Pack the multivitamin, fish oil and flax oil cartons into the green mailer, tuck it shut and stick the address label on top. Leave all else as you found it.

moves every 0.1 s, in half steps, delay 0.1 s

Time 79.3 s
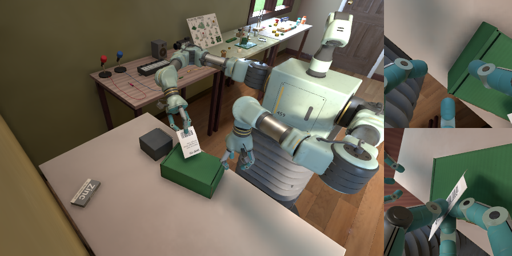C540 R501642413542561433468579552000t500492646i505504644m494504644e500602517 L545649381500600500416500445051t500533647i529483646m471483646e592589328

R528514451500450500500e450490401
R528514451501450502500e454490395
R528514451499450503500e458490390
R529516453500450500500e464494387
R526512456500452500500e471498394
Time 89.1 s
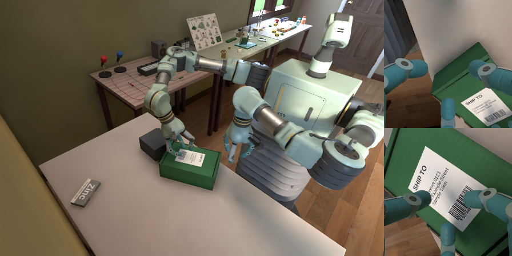C540 R500661407542590488414544526044t500469645i526515646m475514646e488595483 L546644388500600500454500411051t500534646i529483647m471483647e588591332

R503520501
hold
R504504500i502502501
R504498500
R503474501i503503502m500501501
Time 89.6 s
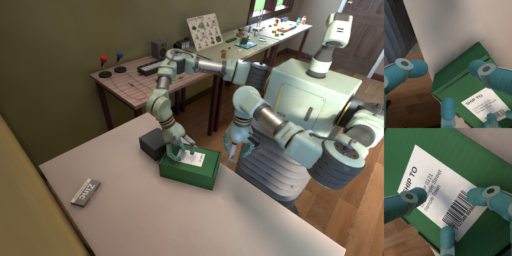C540 R499665407542590487414544526051t500466647i528515645m470517646e488596482 L546644388500600500454500411051t500534646i529483647m471483647e588591332

R497446503i503504502
R473420512
R445408525i499500500
R418410537
R403416543
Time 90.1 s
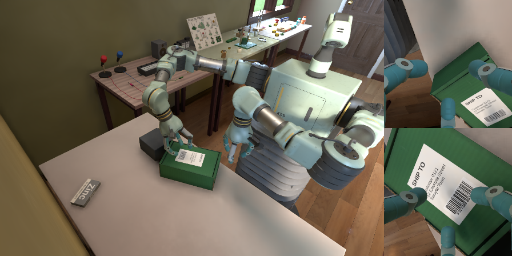C540 R494653410542590487414544526054t500466647i531518647m470517647e489590485 L546644388500600500454500411051t500534646i529483647m471483647e588591332

R404428540
R419440535
R448460522
hold
hold
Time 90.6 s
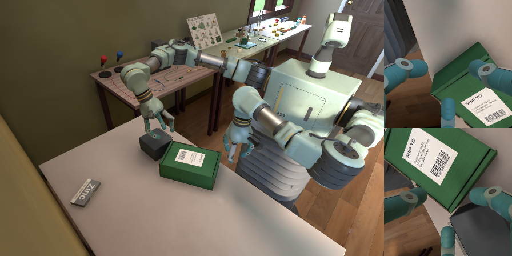C540 R477641417543590487414544526053t500466647i530518647m470517647e490585484 L546644388500600500454500411051t500534646i529483647m471483647e588591332

hold
hold
hold
hold
R503498501
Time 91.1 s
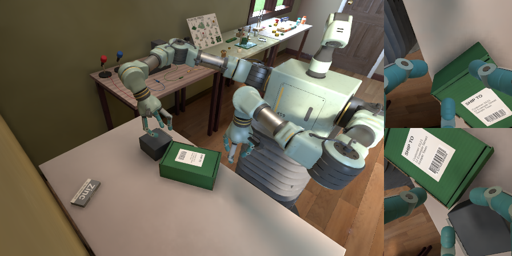C540 R476641417542590488414544526053t500466647i530518647m470517647e490585484 L546644388500600500454500411051t500534646i529483647m471483647e588591332

R502498499
hold
hold
hold
hold
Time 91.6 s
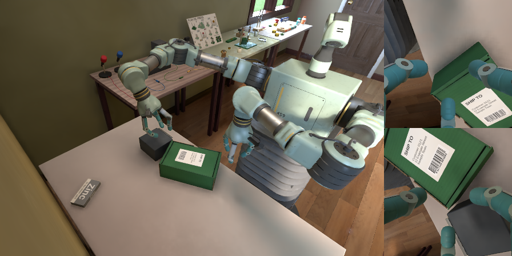C540 R476641417542590488414544526053t500466647i530518647m470517647e490585484 L546644388500600500454500411051t500534646i529483647m471483647e588591332

done
